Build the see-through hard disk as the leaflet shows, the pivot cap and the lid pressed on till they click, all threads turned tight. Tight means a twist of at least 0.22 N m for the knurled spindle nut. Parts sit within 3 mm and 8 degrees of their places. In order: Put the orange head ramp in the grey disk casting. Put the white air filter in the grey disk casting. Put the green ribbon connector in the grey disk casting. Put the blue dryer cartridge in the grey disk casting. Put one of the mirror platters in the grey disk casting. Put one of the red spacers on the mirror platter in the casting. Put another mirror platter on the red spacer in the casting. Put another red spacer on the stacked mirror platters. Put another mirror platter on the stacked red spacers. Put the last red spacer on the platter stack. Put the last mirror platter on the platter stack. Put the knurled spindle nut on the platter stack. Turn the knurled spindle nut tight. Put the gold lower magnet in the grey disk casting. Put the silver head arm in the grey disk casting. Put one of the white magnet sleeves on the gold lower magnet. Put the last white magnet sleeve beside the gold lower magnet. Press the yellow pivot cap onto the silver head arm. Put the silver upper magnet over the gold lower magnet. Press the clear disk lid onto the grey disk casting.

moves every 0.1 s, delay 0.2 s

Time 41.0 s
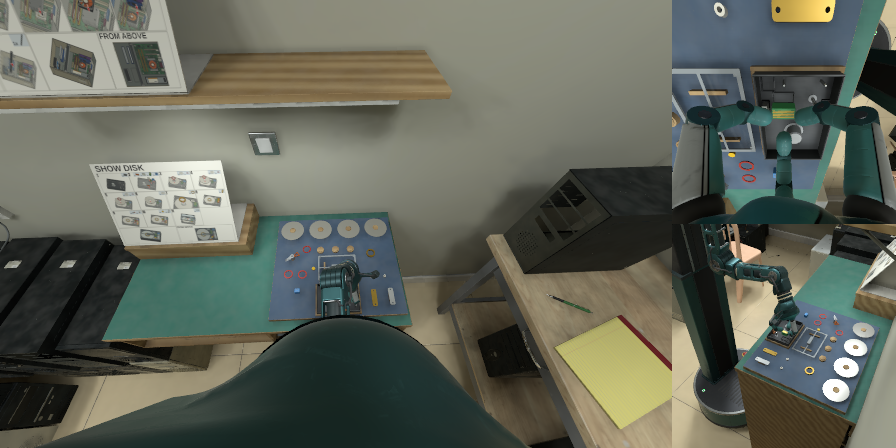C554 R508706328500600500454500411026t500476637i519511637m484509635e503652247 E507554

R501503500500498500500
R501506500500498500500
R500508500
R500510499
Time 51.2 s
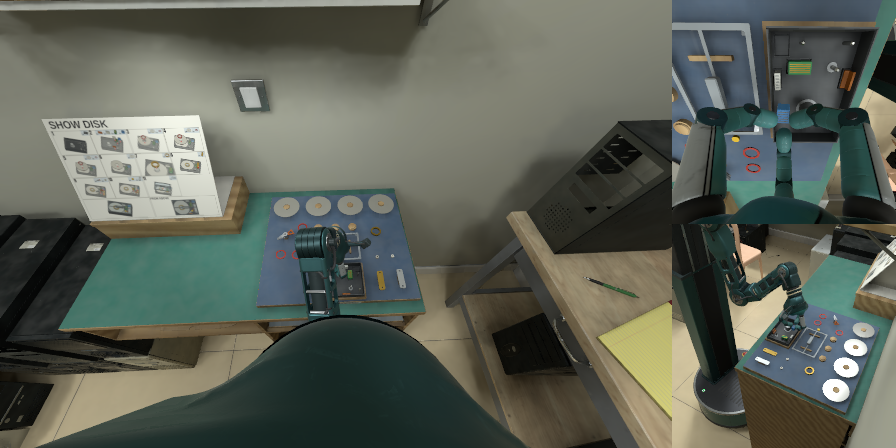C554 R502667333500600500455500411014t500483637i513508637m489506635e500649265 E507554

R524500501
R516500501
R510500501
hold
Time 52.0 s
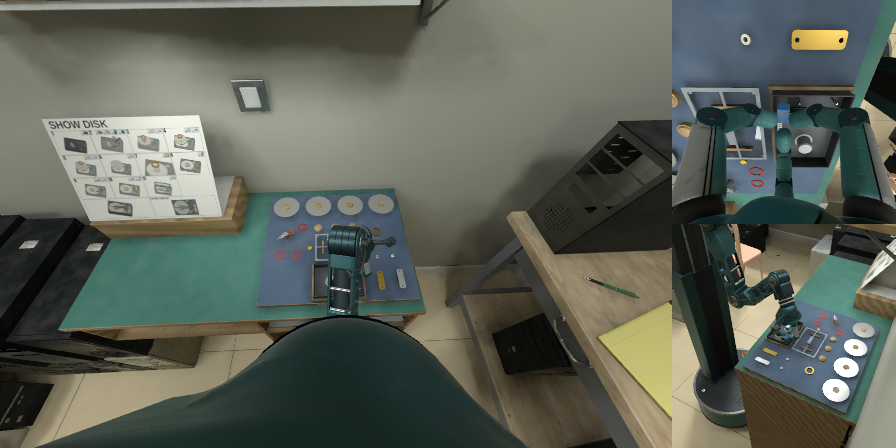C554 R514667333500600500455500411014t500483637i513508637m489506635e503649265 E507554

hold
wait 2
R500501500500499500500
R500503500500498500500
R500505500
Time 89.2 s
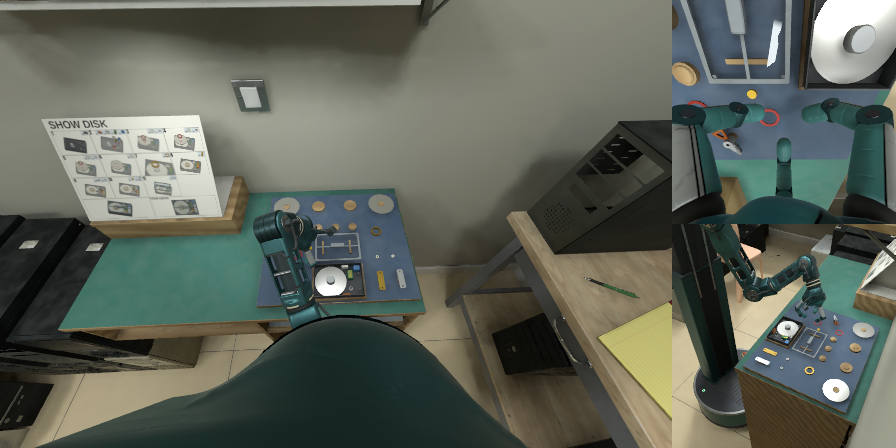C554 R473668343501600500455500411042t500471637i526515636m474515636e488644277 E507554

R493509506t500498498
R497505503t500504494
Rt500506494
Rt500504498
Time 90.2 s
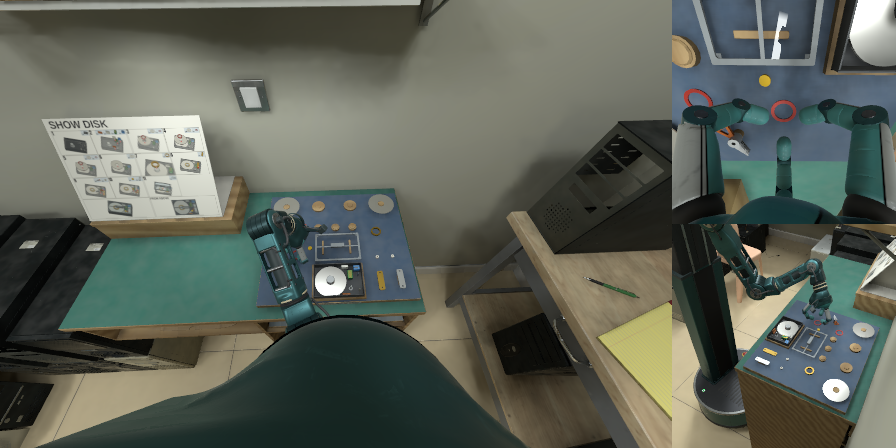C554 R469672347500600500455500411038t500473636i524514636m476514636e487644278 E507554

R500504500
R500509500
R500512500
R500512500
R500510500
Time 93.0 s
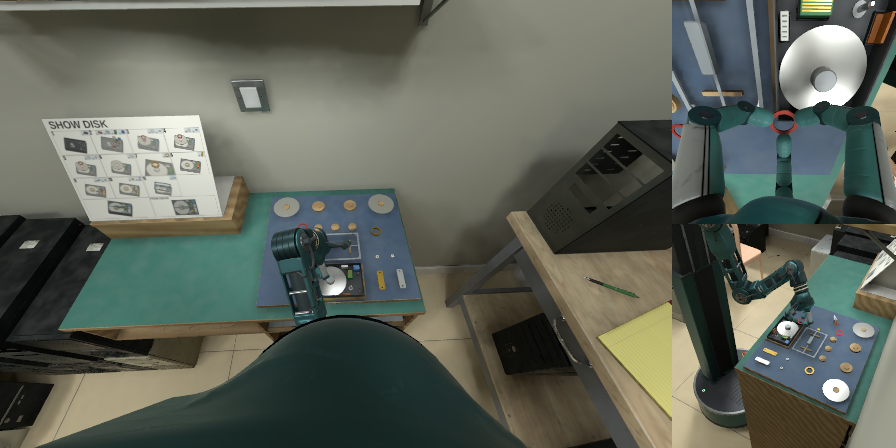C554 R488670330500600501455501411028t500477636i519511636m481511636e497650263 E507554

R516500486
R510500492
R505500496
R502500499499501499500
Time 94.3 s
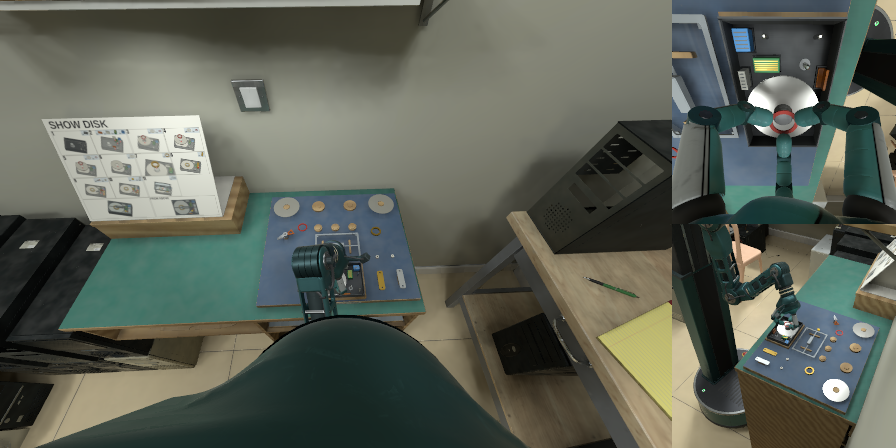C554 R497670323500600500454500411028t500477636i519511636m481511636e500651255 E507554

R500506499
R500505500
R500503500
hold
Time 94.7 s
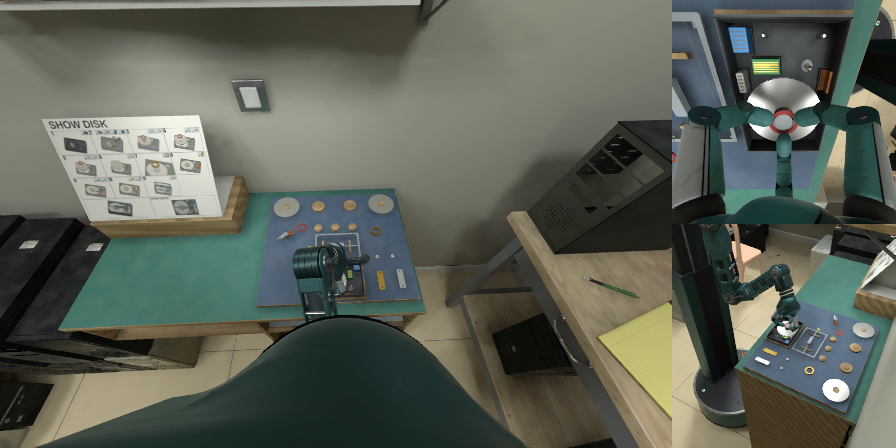C554 R497672323500600500454500411028t500477636i519511636m481511636e501651254 E507554

Rt500501500i498498498m502498498
R500500500
Ri498498498m502498498
Ri498498499m502498499
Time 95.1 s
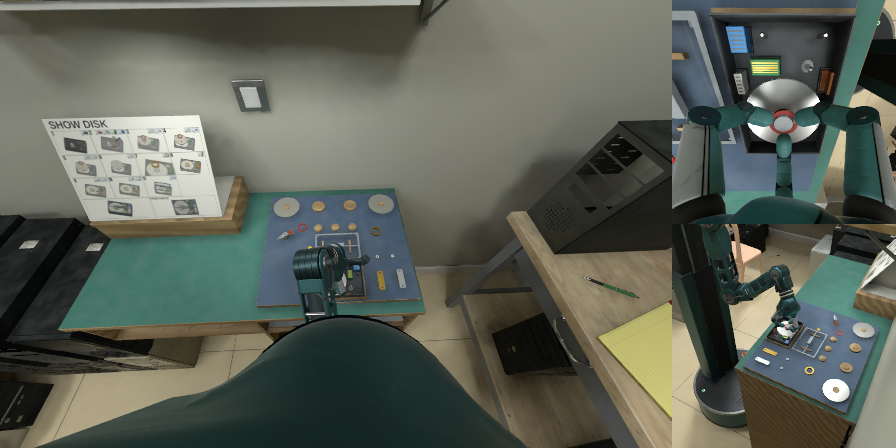C554 R497673323500600500454500411028t500477636i519511636m481511636e501651254 E507554

Ri499498499m501498499
Rt500501500i500499500m500499500
Rt500499500i501500500m499500500
Rt500498500i501501500m499501500
Rt500497500i502501500m498501500
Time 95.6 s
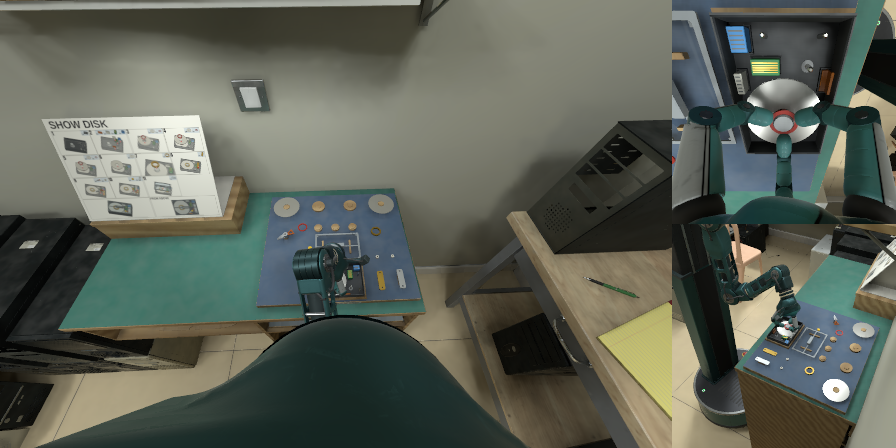C554 R497673323500600500454500411028t500477636i519511636m481511636e501651254 E507554

Rt500497500i503502500m497502500
hold
hold
hold
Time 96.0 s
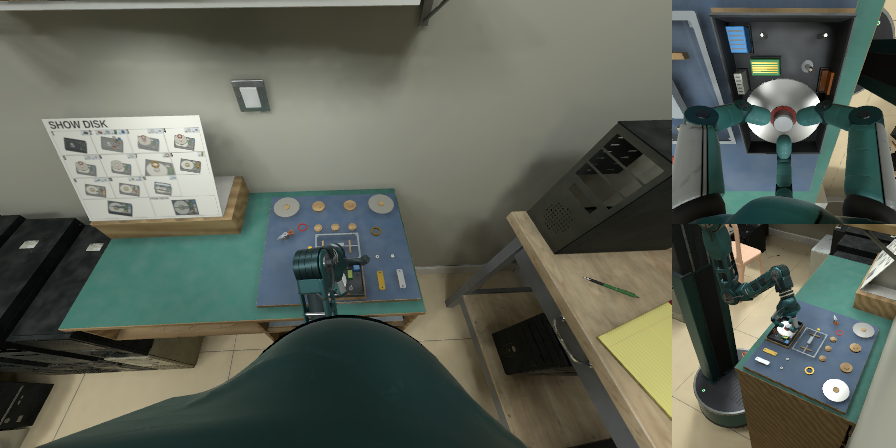C554 R497673323500600500454500411035t500474636i522513636m478513636e501651254 E507554

R500499500
R500497500
R500495500
R500494500
R500494500
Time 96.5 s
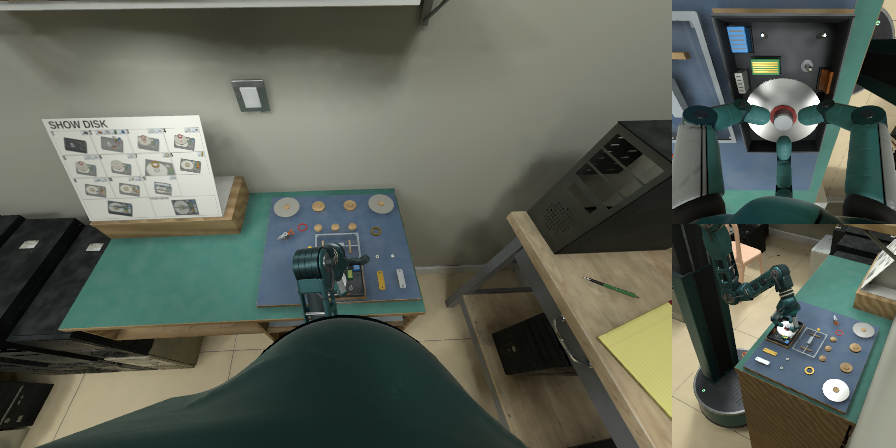C554 R497672323500600500454500411036t500474636i523513636m477513636e501651254 E507554

R500496500
R500498500
hold
hold
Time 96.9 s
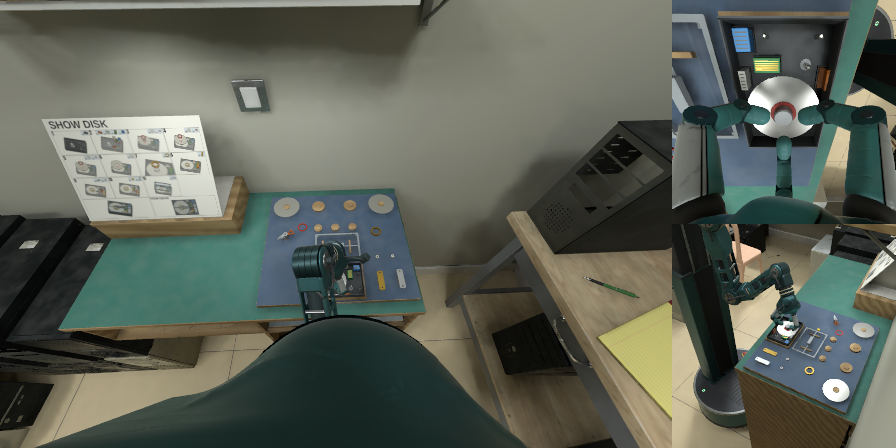C554 R497670323500600500454500411036t500474636i523513636m477513636e500651255 E507554

R498498503t500498500i502501500m498501500
R495495508500499500500t500493502i507504503m493504503
R489491519500497500500t500490507i511507510m489507510
R483489530500495500500t500484516i515508516m485508516
R478489540500494500500t500482513i515509512m485509512
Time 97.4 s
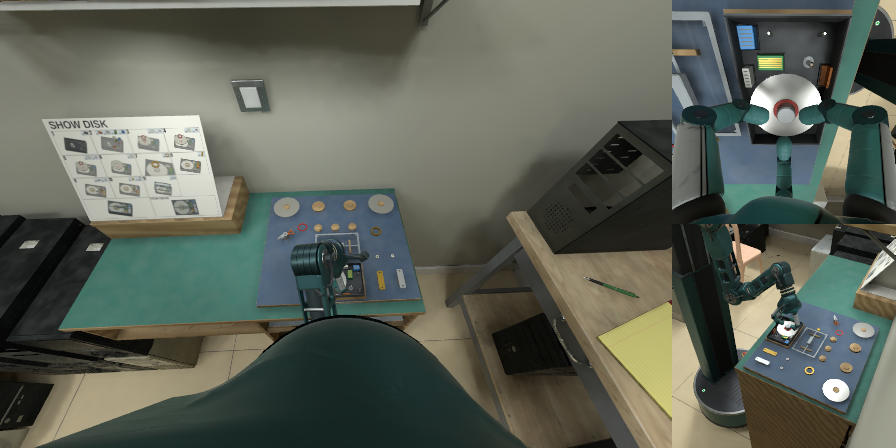C554 R495669326500600500455500411044t500470638i526515638m474515638e499650260 E507554

R475492544500493500500t500481508i515509507m485509507
R474495546500493500500t500486502i513507502m487507502
R473498545500493500500
R473499545501493501500t500494500
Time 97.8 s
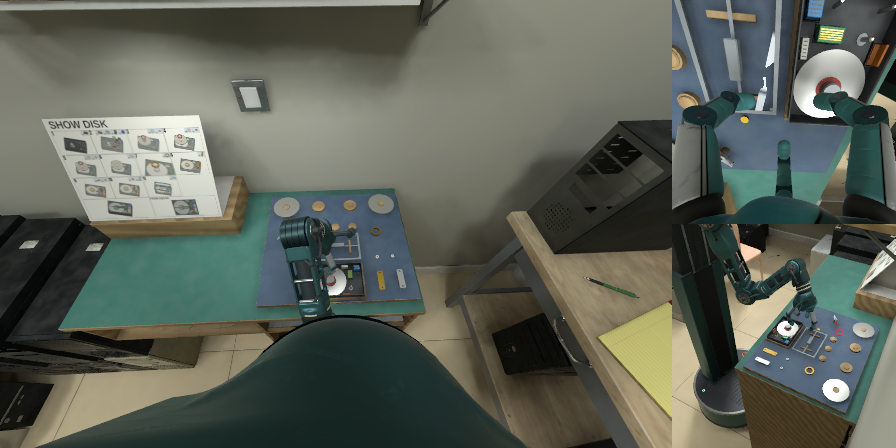C554 R486665342501600500464500407088t500448653i545526652m455526652e493645277 E507554

R474500546501493501500t500497500
R474500546501493501500
R474500545501492500500
R474500545501493500500
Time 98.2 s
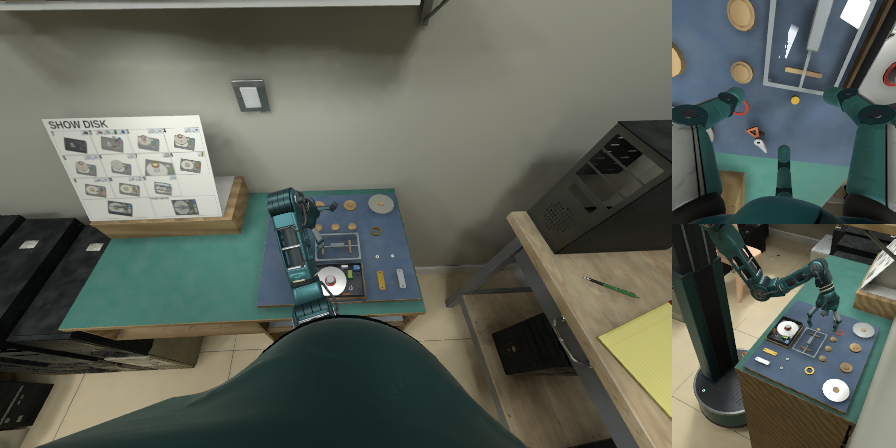C554 R474664362500600499474499404102t500440653i551530653m449530653e487636292 E507554

R475500544501493501500
R476500541502494501500
R478501538502494500500
R482503532501495500500
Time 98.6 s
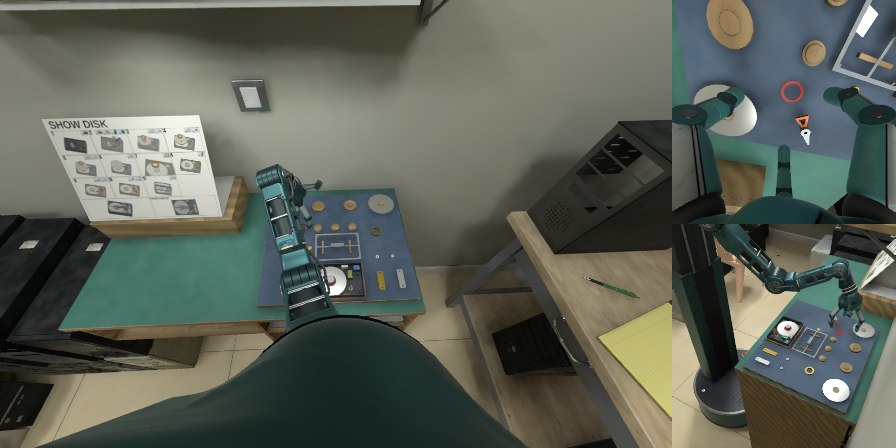C554 R464664381500600499484499401102t500440653i551530653m449530653e481623306 E507554

R486504526501496501500
R490504518501497501500
R494504512
R497503507
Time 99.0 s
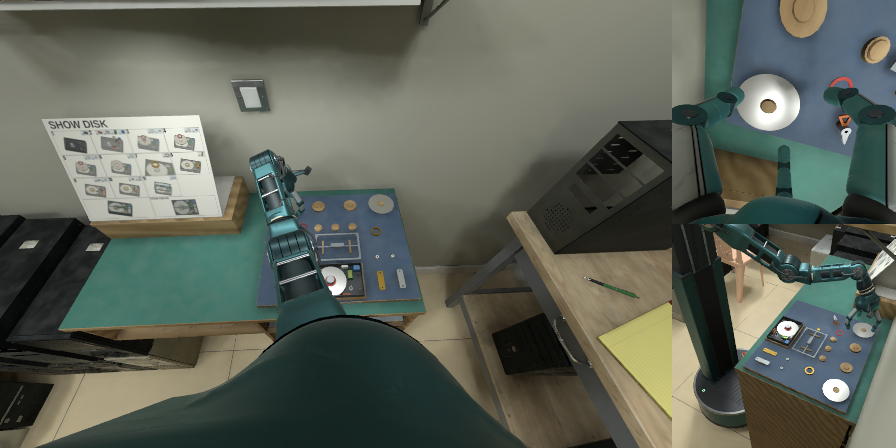C554 R456666393501600499491499400102t500440653i551530653m449530653e477610315 E507554

R498501503
R499500501501499500500
hold
hold
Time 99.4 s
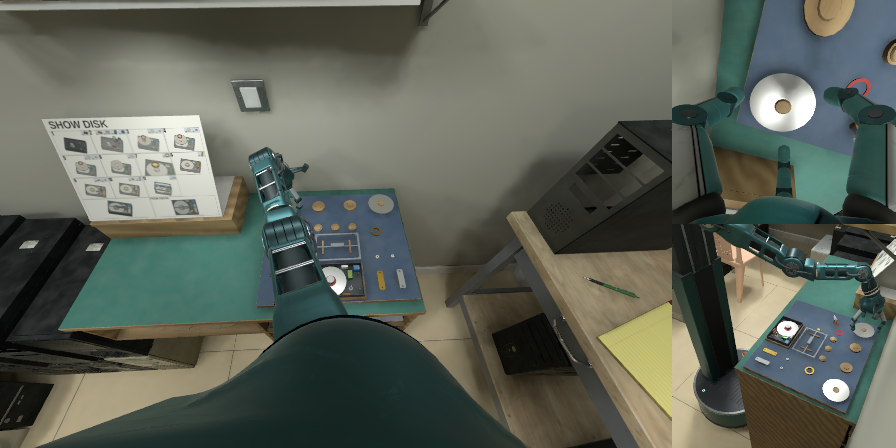C554 R455666396500600500492500400102t500440653i551530653m449530653e476607317 E507554

hold
hold
R501502500
R500505500
R500511500
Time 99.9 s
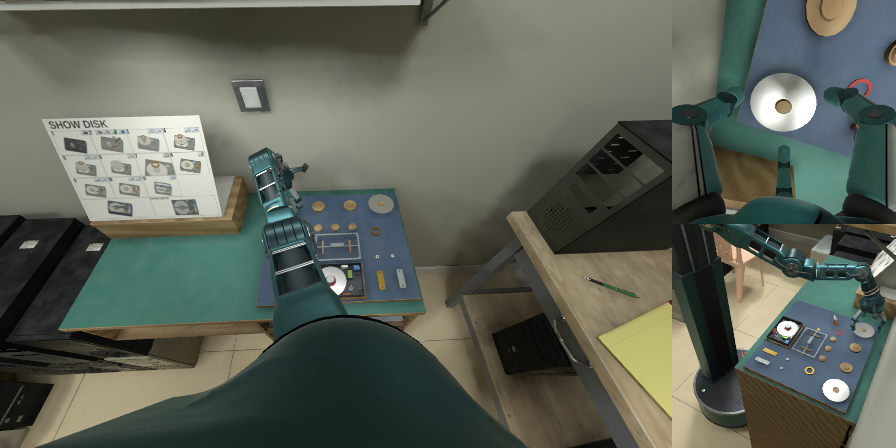C554 R455666396500600500493500400102t500440653i551530653m449530653e476607316 E507554

R500514500
R501514500
R500512500
R500508500
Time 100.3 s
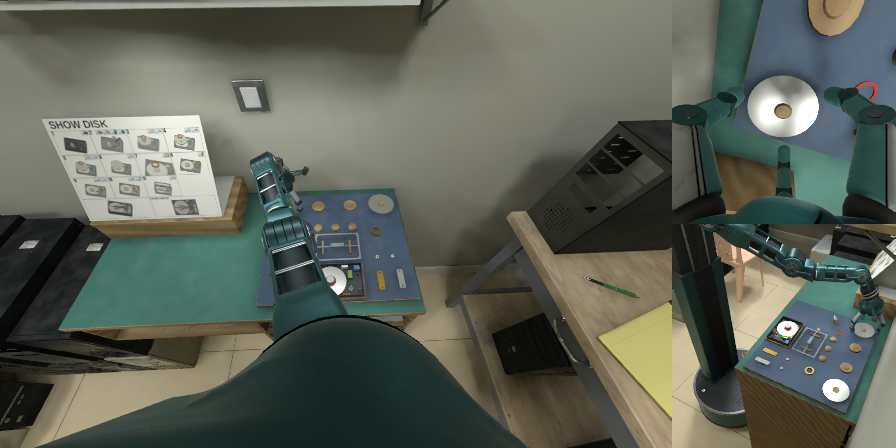C554 R455671396500600500493500400102t500440653i551530653m449530653e476606317 E507554

R500504500
hold
R500502500
hold
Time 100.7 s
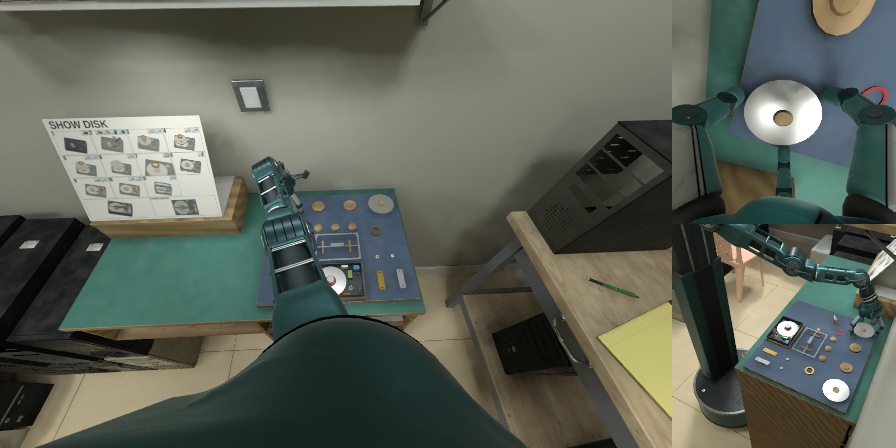C554 R455674396500600500493500400103t500440653i551530653m448530653e476605318 E507554

hold
Rt500506500i496498500m504498500
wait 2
Ri496498500m504497500
Ri496498500
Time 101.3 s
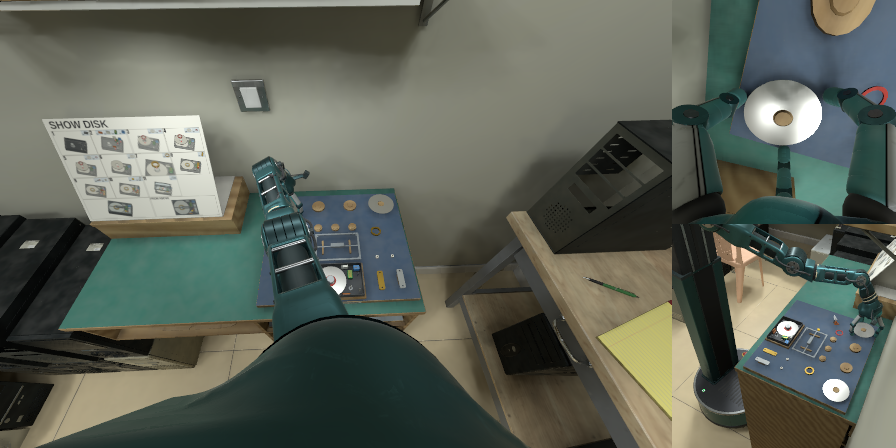C554 R455674396500600500492500400098t500445653i550529652m449529652e476605318 E507554

Rt500496499i496497500m505497500
Ri496497500
Ri496497500m505497500
Ri496497500m505497500
hold
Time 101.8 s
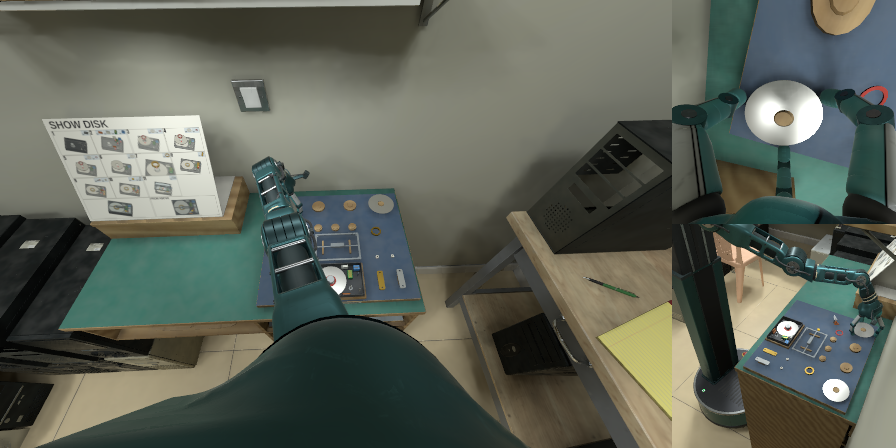C554 R455674396500600500492500400095t500442652i547527652m452528652e476605318 E507554

Rt500502500i498499500m502499500
Rt500504500i497498500m504498500
Ri496498500
Rt500503500
Rt500503500i495497500m505497500
hold
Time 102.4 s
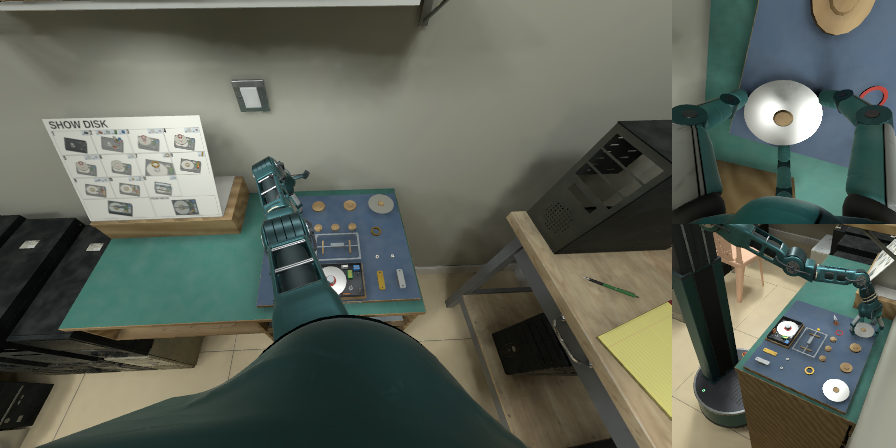C554 R455674396500600500492500400092t500445652i546527652m452527652e476605318 E507554

R500501500
R500499500
R501493499
R502485498500501500500
R506481491500502500500
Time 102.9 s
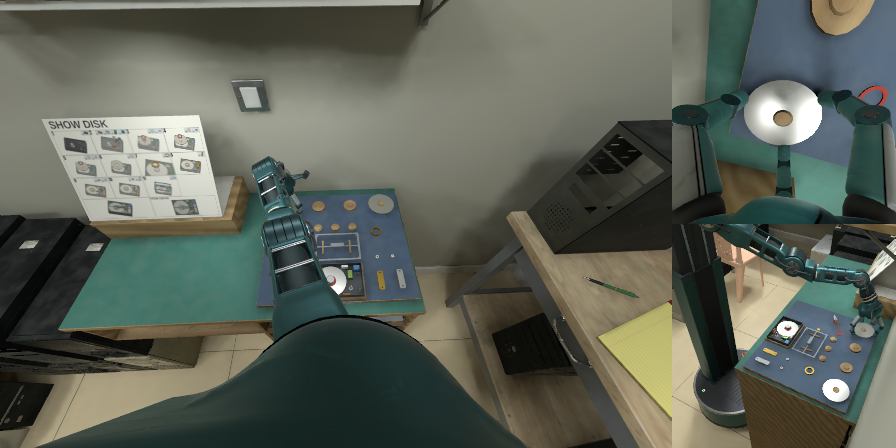C554 R455673396500600500492500400091t500445652i545526652m453527652e476607316 E507554

R511482480500503500500
R518488468500505500500
R523493459500506500500
R526498454499507500500
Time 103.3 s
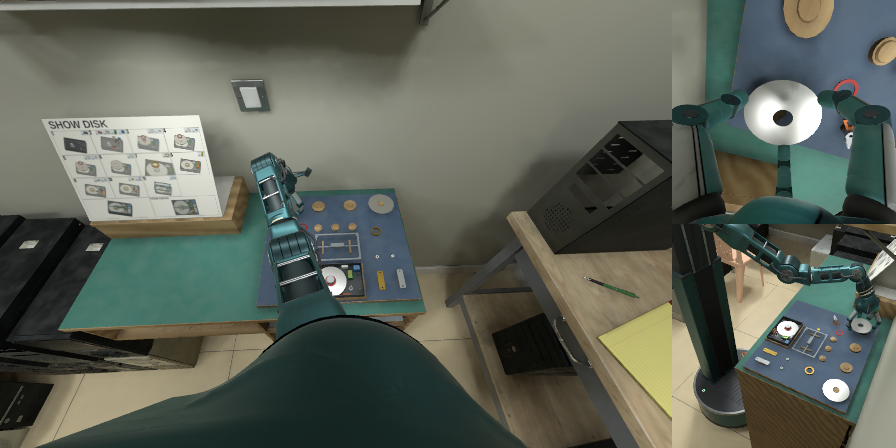C554 R459666388500600501488501401091t500445652i545526652m453527652e480619309 E507554

R527500453499507500500
R527501453499507500500
R527501453498508499500
R527501453498508499500
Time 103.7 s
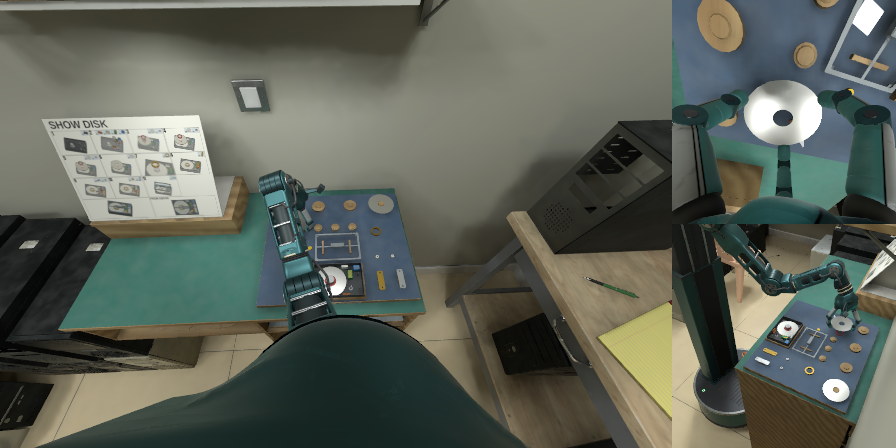C554 R470665369499600501478501402091t500445652i545526652m453527652e486635294 E507554

R527500453499508500500
R527500453499507500500
R527501454499507500500
R527501456499507499500
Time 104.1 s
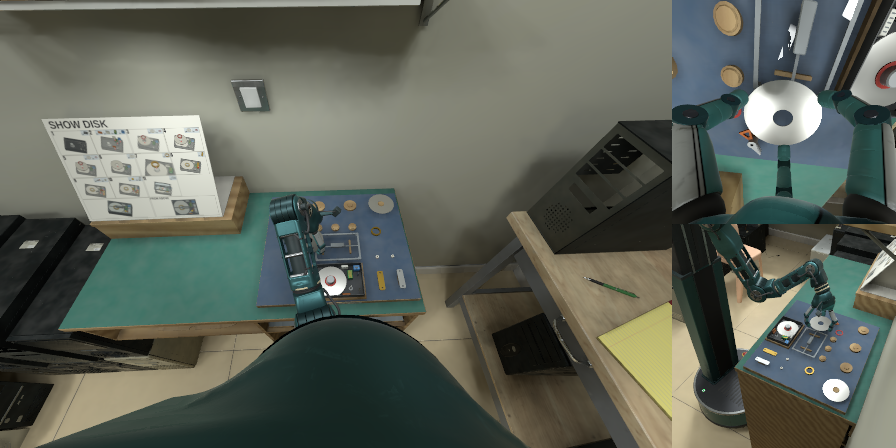C554 R482665349499600501467501406091t500445652i545526652m453527652e492644279 E507554

R524501459499507499500
R521500464499506500500
R518500470499505500500
R514500477499504499500
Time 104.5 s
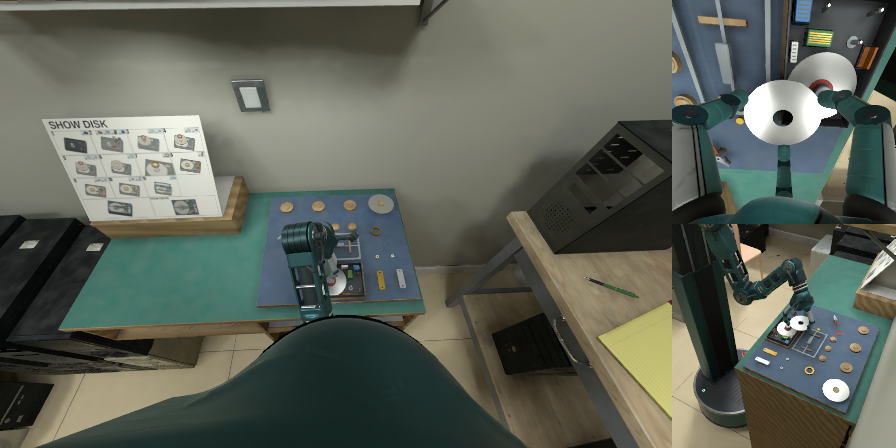C554 R492665332500600501458501409091t500445652i545526652m453527652e498649265 E507554

R509501484
R505501490499501500500
R503500494499501500500
hold
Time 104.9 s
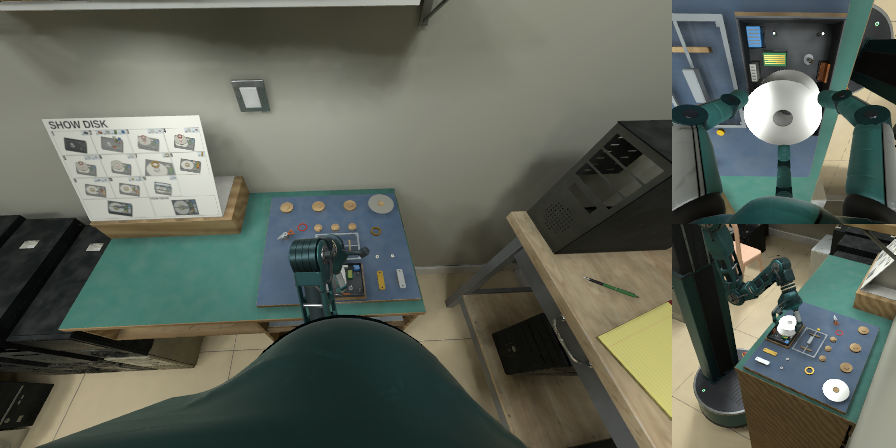C554 R496665324500600501455500411091t500445652i545526652m453527652e499650259 E507554

hold
hold
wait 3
R500502500
R500503500
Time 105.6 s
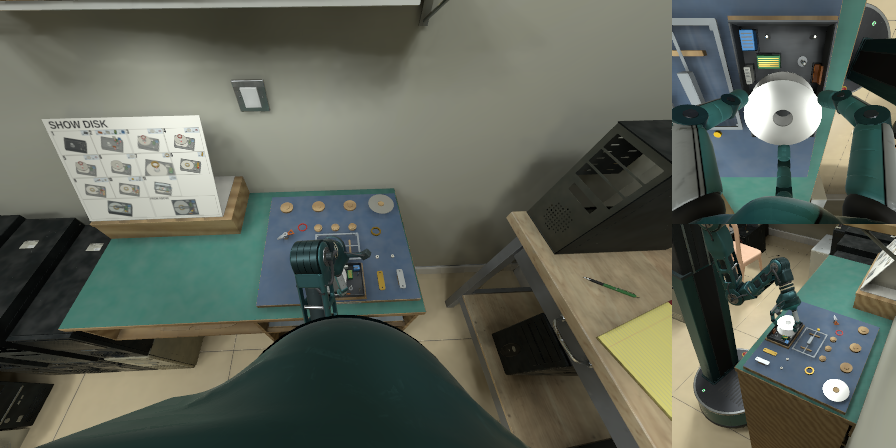C554 R497665323500600500454500411091t500445652i545526652m453527652e500650259 E507554

R501504499
R501505500
R500504500
R500502500
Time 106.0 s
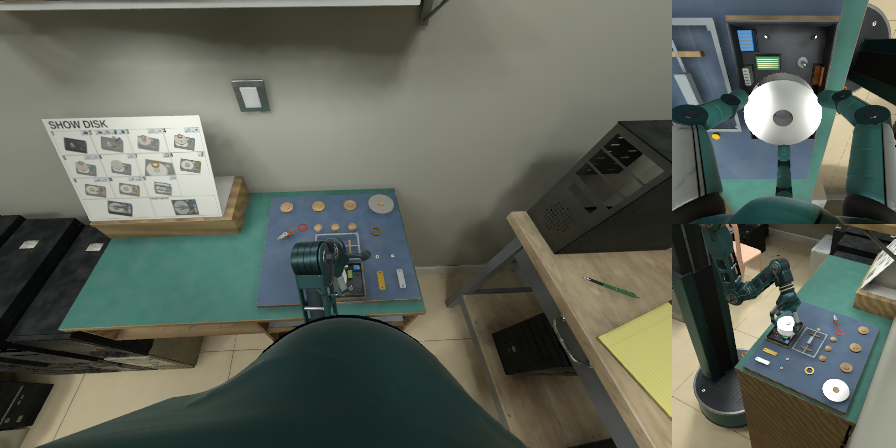C554 R497667323500600500454500411091t500445652i545526652m453527652e500651258 E507554

R500501500
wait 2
Ri498498500m503497500
Rt500501500i499499500m501499500
Rt500499500i501500500m499500500
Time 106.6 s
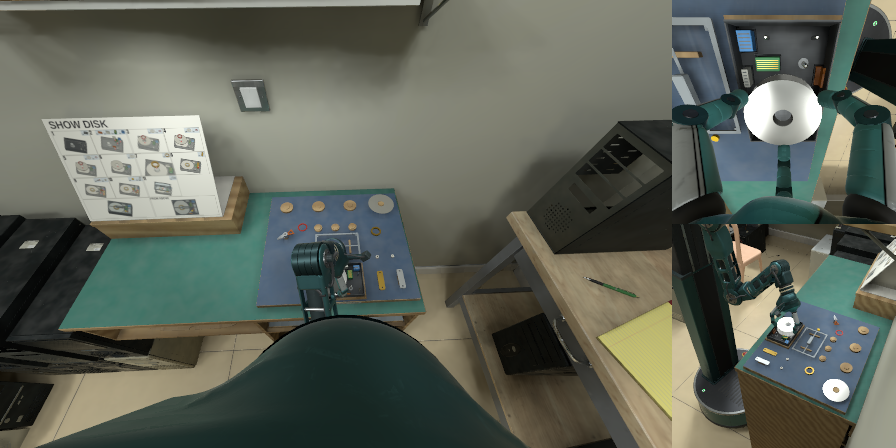C554 R497667323500600500454500411091t500445652i545526652m453527652e500651257 E507554

Rt500498500i501501500m499501500
Rt500498500i502501500m498501500
Rt500497500i503502500m498501500
Rt500494500i507504500m495503500
Rt500490500i513508500m491505500
Rt500489500i517510499m490506500
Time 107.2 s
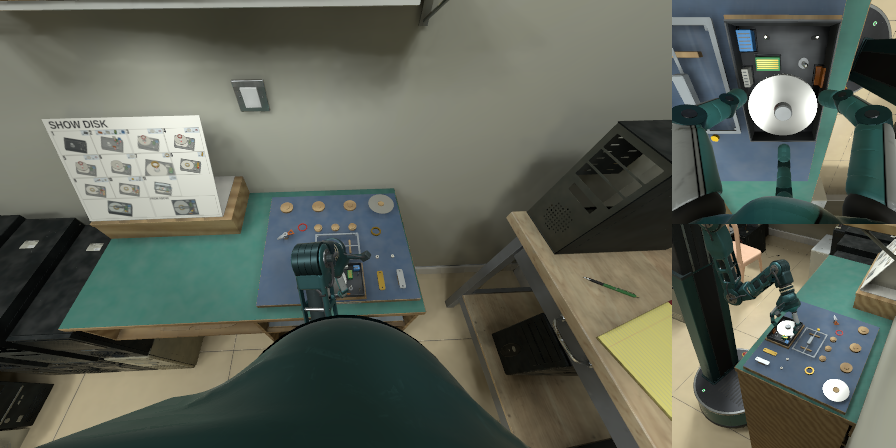C554 R497667323500600500454500411096t500442652i547527652m451528652e500651257 E507554

Ri511507499
Ri503502500
Ri498499500
hold
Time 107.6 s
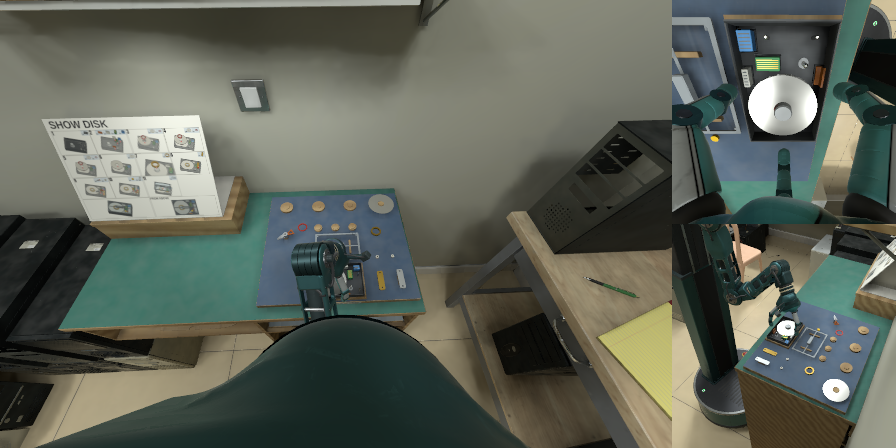C554 R497667323500600500454500411123t500431652i563536652m441534652e500651257 E507554

hold
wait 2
R500499500t500506500i494497500m505497500
R500498500t500512500i489494500m510494500
R500497500t500512500i489493500m511494500
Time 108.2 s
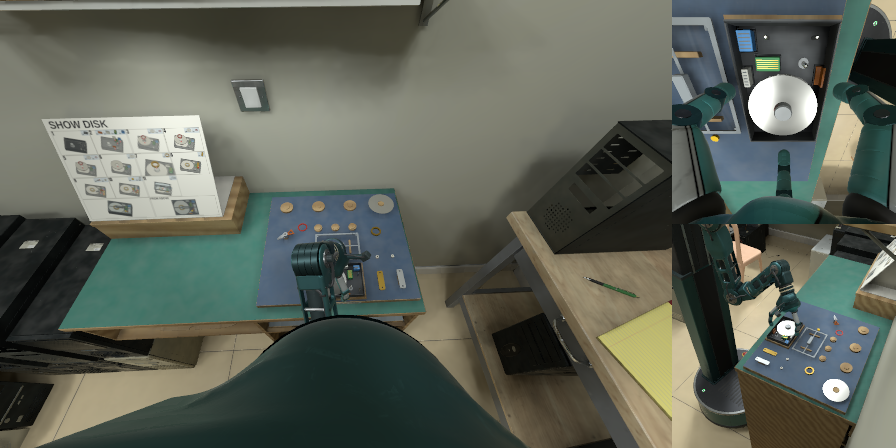C554 R497667323500600500454500411120t500432652i560534652m441534652e500651257 E507554

R500496500i489493500m511494500
R500496500t500504500i489494500m511494500
R499497501t500503500i489494500m511494499
R497498506t500506500i489494495m511494495
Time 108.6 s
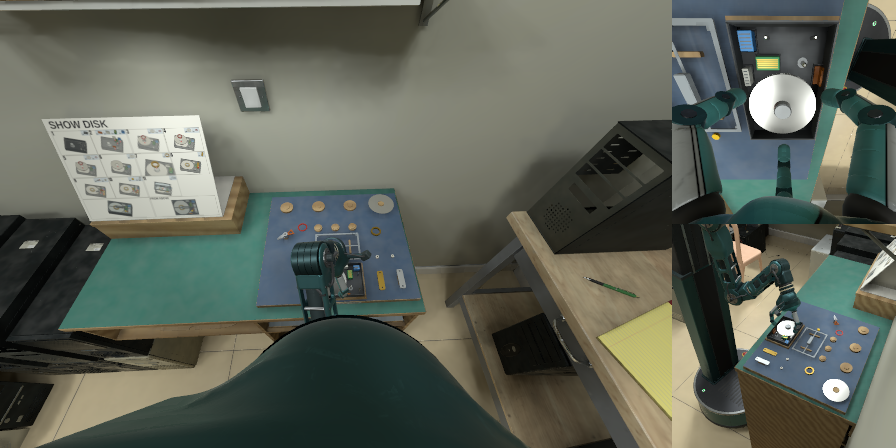C554 R497666323500600500454500411091t500443652i546526652m455526652e500651258 E507554

R493499513t500508500i490494491m510494490
R487500527t500511499i489494486m511494486
R481500539t500512494i490494489m510494489
R477500546t500512490i492495493m505497494
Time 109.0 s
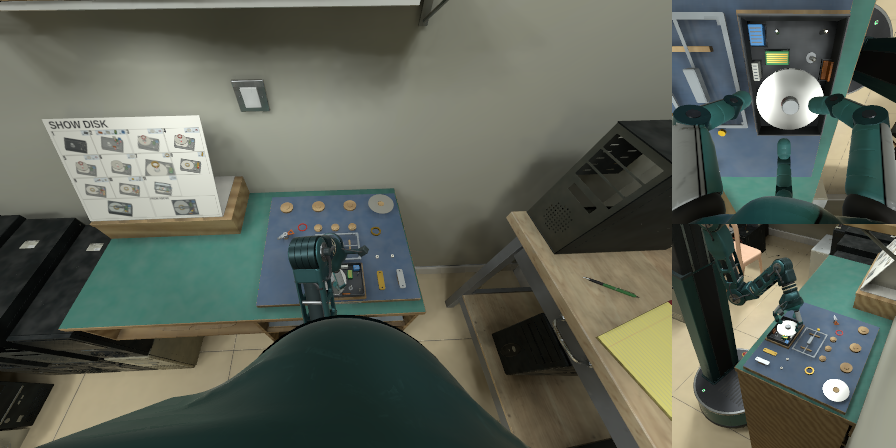C554 R494665329500600500454500411064t500452652i532518643m469518643e498649264 E507554

R475500549t500512486i497498497m503498498
R475499549t500512490i498499499m503499499
R475499548t500507497i498499499m502499499
R477500546t500495506i497498499m503498499
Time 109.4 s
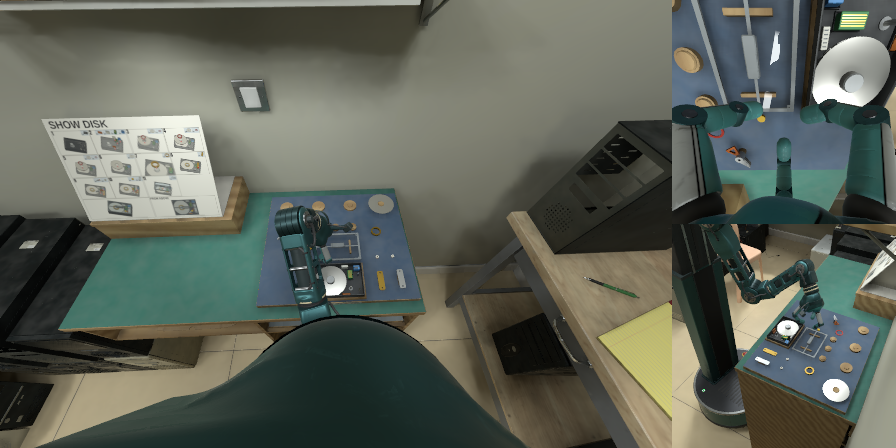C554 R484665349501600499454499411043t500468638i525514636m475515637e492643281 E507554

R479502542t500494503i499500500m501500500
R482506536t500500496
R485511529t500505494
R489513521t500505496
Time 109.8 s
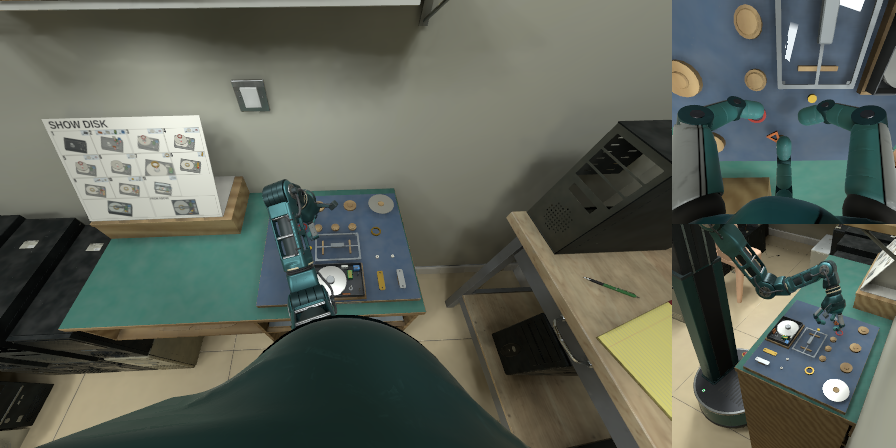C554 R475667367501600499454499411042t500466640i523513636m477513636e486635294 E507554

R493512514t500503499
R497508508t500502500
R499505503t500502500
R500502501t500501500
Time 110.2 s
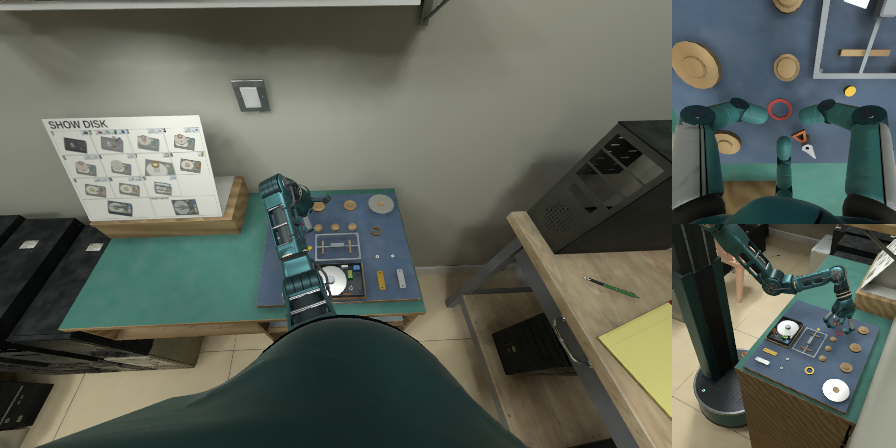C554 R471671374500600499454500411038t500472636i523513636m477514636e484631298 E507554

hold
hold
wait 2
R500502500
R500504500
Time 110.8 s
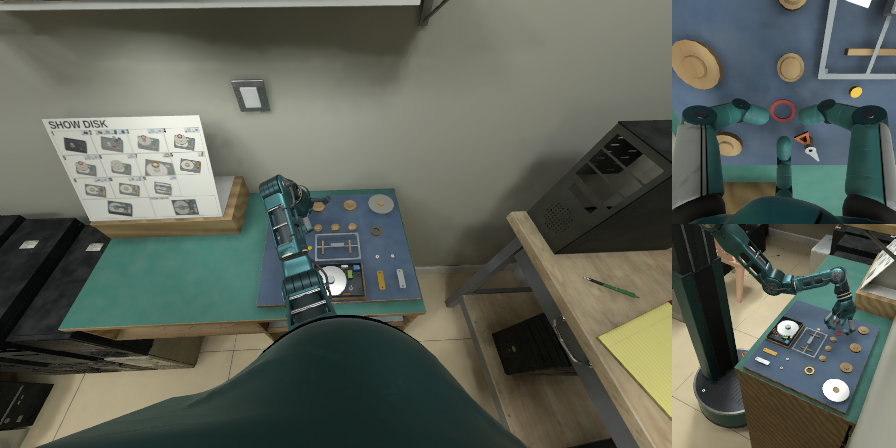C554 R471672374500600500454500411038t500473636i523513636m477514636e484631298 E507554

R500509500
R500512500
R501512500
R501510500
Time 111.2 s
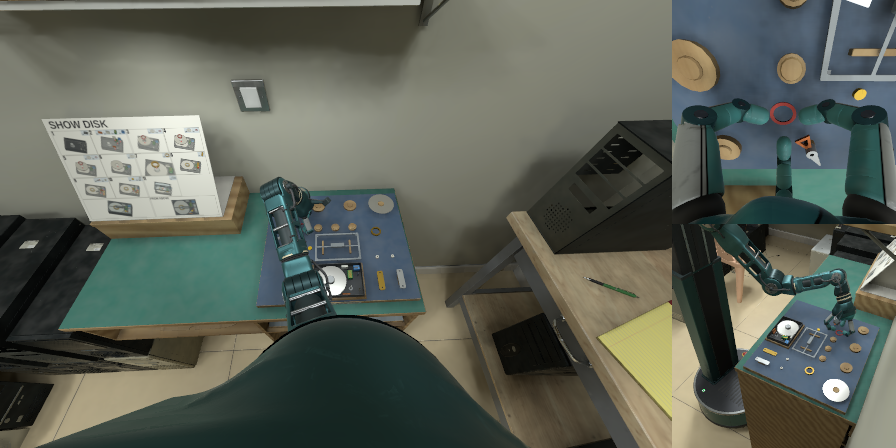C554 R471675374500600500454500411038t500473636i523513636m477514636e484632298 E507554

R500507500
hold
hold
hold
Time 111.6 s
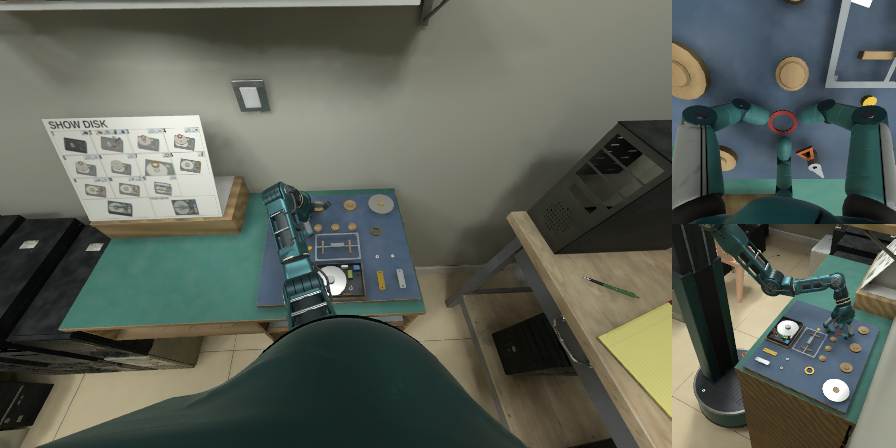C554 R471678374500600500454500411038t500473636i523513636m477513636e484632297 E507554

R500501501
Rt500505500i496498500m504498500
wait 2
R500501500t500503500i496498500m504498500
Rt500503500i496498500m504498500
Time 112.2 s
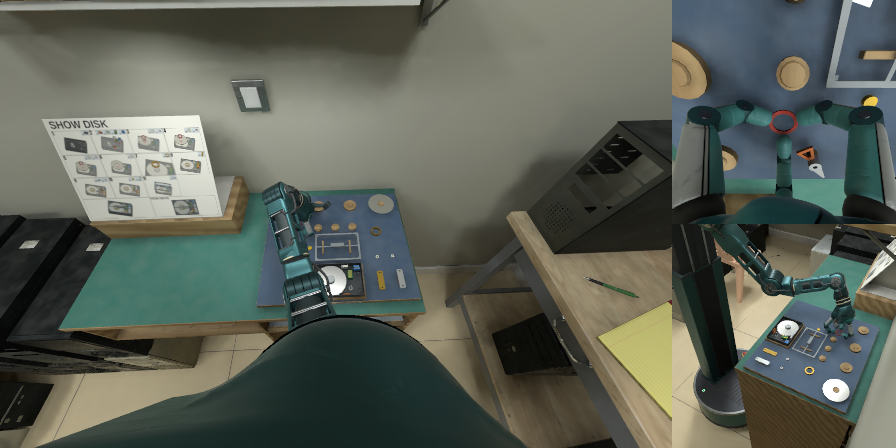C554 R471678374500600500454500411030t500477636i520512636m480512636e484632297 E507554

hold
Rt500500499i498499499m502499499
Ri497499498m503499498
R500500500
R500497500
R502491496m502499499
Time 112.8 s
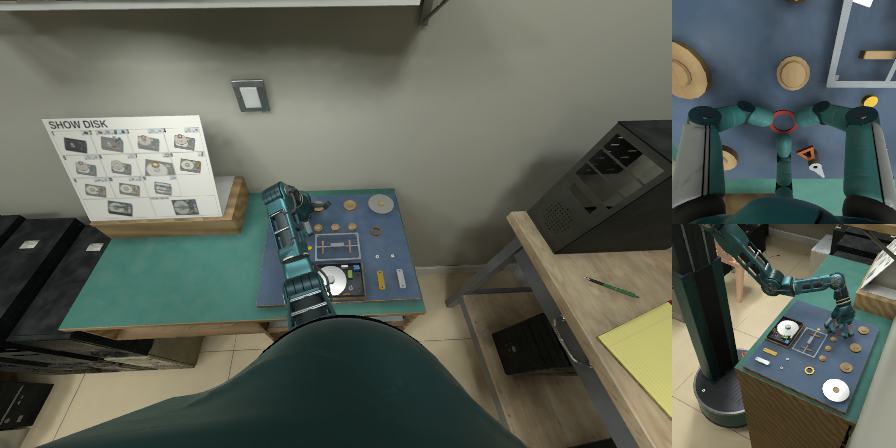C554 R471678374500600500454500411028t500477636i519511636m481511636e484632297 E507554

R505484490
R510482479
R517485467
R522490457
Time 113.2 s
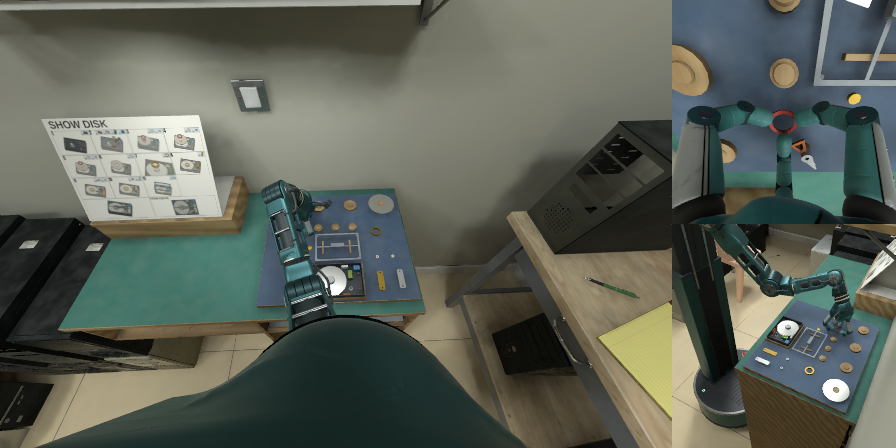C554 R473672370500600500454500411028t500477636i519511636m481511636e486634294 E507554

R525496452
R525499451
R525501451i498499499
R524501453
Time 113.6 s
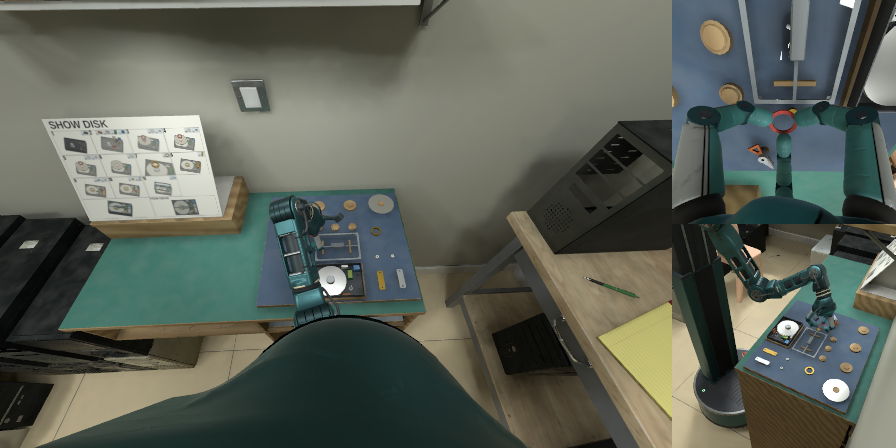C554 R483670351500600501454501411028t500477636i519511636m481511636e492644279 E507554

R522501455
R519501460m502498499
R517501467m502498499
R513500475m502498499
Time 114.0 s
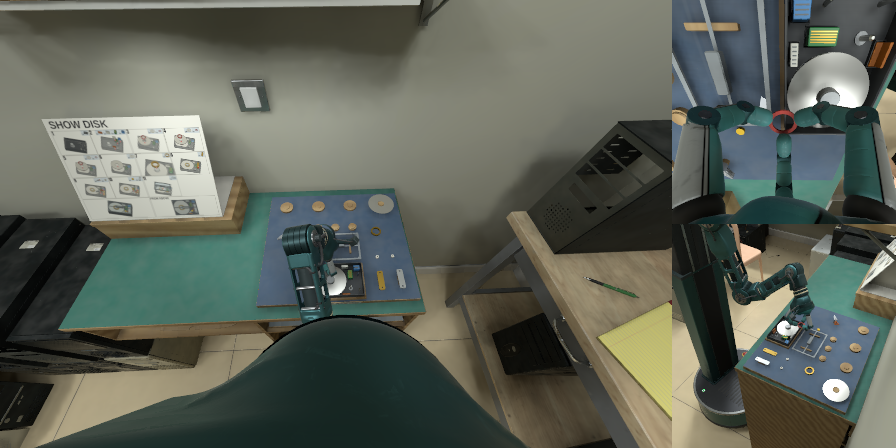C554 R492670332500600501454501411028t500477636i519511636m481511636e498650263 E507554

R509500483m502498499
R505500490m502498499
R502501495i499498499
R501500498i499498499
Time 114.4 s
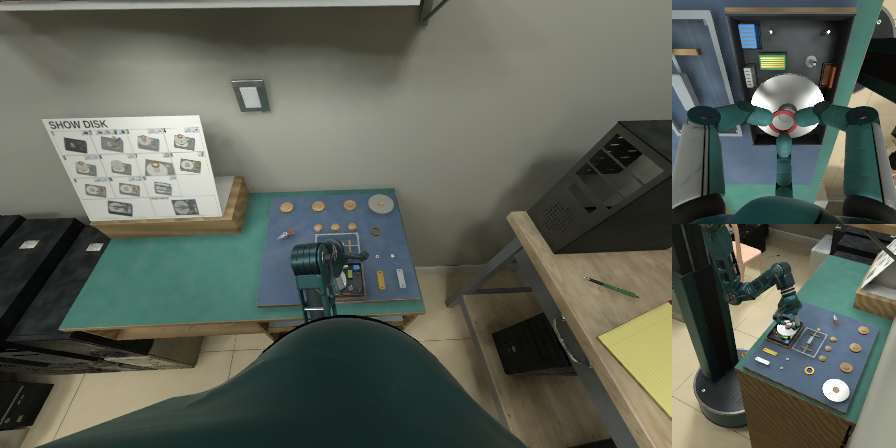C554 R496670324500600500454500411028t500477636i519511636m481511636e500651256 E507554

Ri499498499
R500500500i499498499m502498498
Ri499498499m502498498
Ri499498499m502498498
Ri499498499m501498499
